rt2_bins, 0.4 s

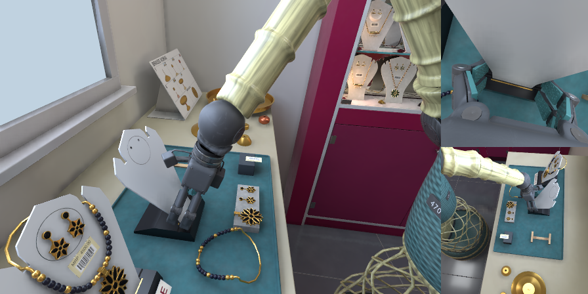R 746 32 53, 34 -1 -94, -1 -100 0, 95. Base. Camera 624 441 457, 9 -86 -50, -99 -13 4

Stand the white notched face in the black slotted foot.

0 126 127 130 129 137 130 60 128 128 128
